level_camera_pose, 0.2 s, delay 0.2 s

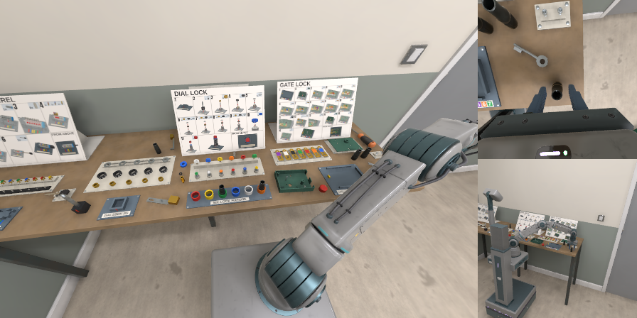R 709 520 418, -2 99 14, 99 1 13, 44. Base. Head -7 46. Camera 562, 0 72 69, 100 0 0
R677630354498599514599501513044 B500500500 E500500

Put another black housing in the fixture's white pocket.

R677630354498599514599501513000
